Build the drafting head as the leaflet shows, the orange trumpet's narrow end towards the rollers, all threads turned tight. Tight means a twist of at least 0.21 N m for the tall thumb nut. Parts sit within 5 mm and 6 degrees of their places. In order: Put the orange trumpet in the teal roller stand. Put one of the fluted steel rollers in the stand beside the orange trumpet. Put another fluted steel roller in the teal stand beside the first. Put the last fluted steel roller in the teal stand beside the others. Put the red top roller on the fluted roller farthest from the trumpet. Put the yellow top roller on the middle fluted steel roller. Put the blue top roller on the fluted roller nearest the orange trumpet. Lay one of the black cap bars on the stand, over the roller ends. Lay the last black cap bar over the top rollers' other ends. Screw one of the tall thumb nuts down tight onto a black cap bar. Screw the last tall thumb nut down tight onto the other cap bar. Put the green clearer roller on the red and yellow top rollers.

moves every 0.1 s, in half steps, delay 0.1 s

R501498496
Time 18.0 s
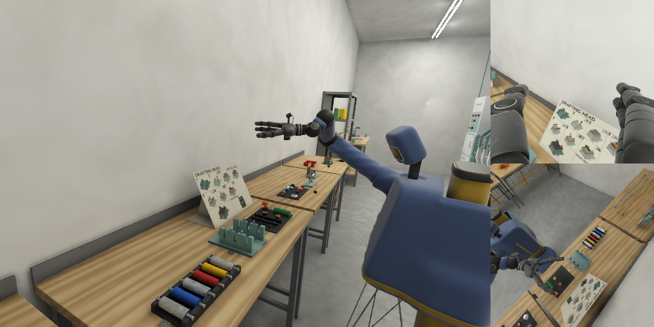C512 R520523558400507500499484599152t500408677i515590678m485590678e642538658

R501496496
R500488497e501496506
R500476497e501484506
R501462496e501472506
R501456496e502466504
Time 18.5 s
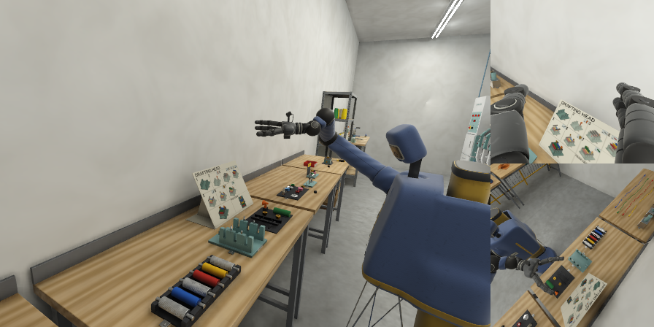C512 R520521558400507500499484599152t500408677i515590678m485590678e642536658

R501446496e502460504
R502444497e502458504
R501446496e502460504
R501454496e501464506
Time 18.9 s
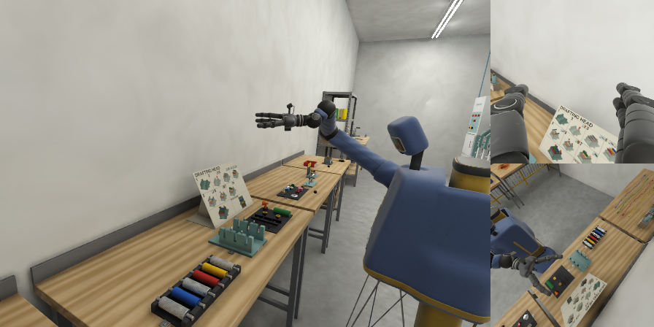C512 R520509558400507500499484599152t500408677i515590678m485590678e642524658

R501456496e501466506
R501456496e501464506
R501454496e501464506
R501452496e501462506
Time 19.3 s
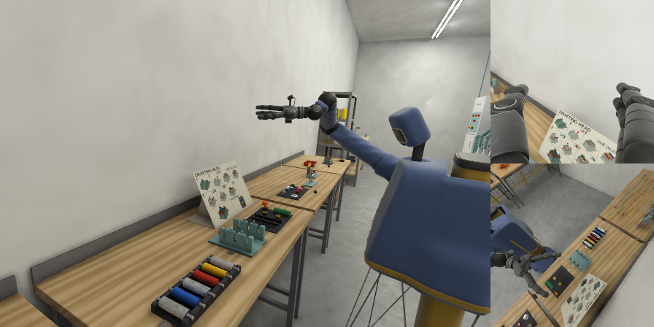C512 R520502558400507500499484599152t500408677i515590678m485590678e642517658

R501452496e501462506
R501454496e501462506
R501454496e501464506
R501456496e501466506
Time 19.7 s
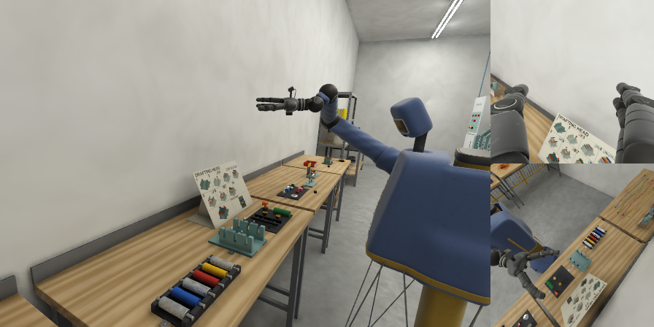C512 R520492558400507500499484599152t500408677i515590678m485590678e642507658

R501456496e501466506
R501456496e501464506
R501452496e501462506
R501454496e501464506
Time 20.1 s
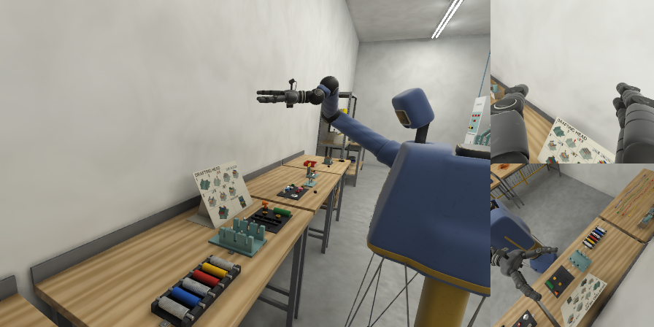C512 R520483558400507500499484599152t500408677i515590678m485590678e642498658

R501456496e501466506
R501466496e500470507
R501476496e500482507
Re500496507
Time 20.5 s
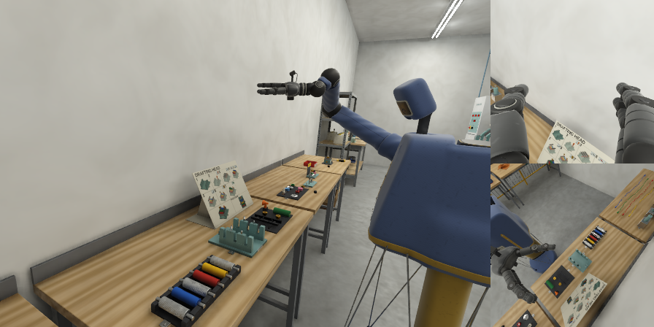C512 R520475558400507500499484599152t500408677i515590678m485590678e642490658

hold
hold
hold
hold
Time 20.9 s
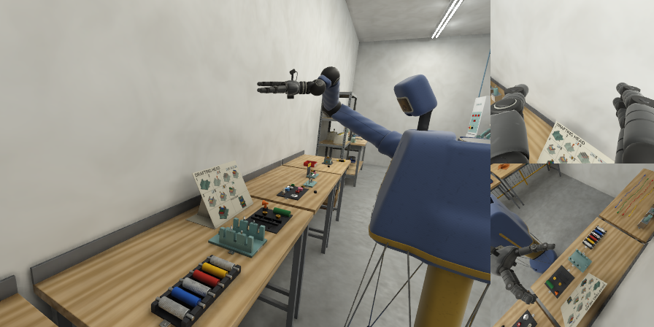C512 R520474558400507500499484599152t500408677i515590678m485590678e642488658

B499502500
B498508500
B495517500
B492528500
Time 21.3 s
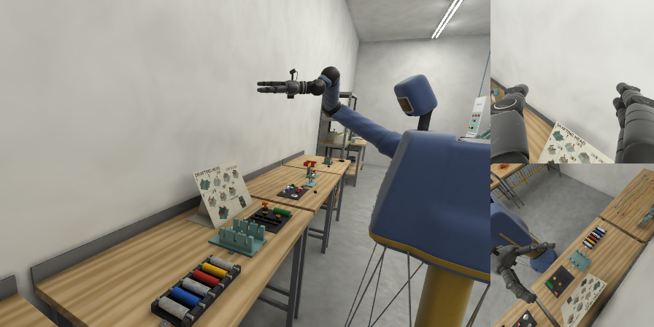C512 R520473557400507500499484599152t500408677i515590678m485590678e641488657

B489538501
B486546501
B484553501
B482559501
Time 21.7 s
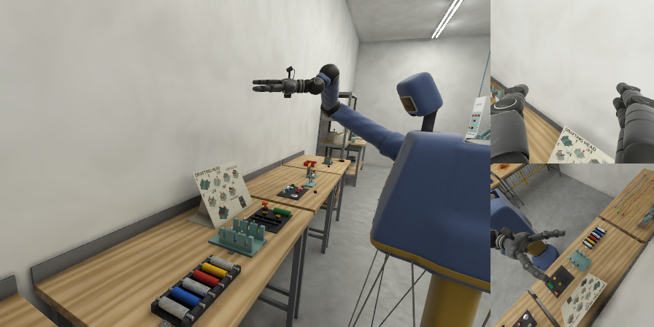C512 R513474539400507500499484599152t500408677i515590678m485590678e634488642

B481564501
B480566501
B480568501
B480568501
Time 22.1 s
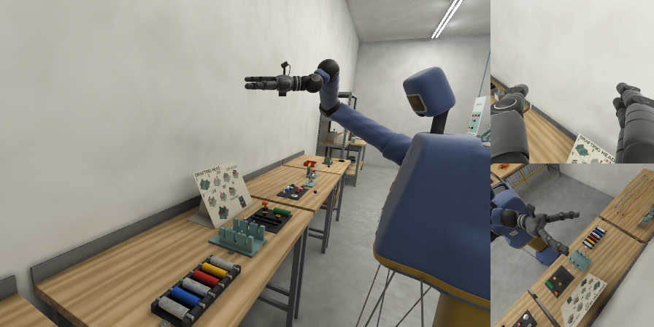C512 R503473513400507500499484599152t500408677i515590678m485590678e625488617

B480567501
B481563501
B483557501
B485551501
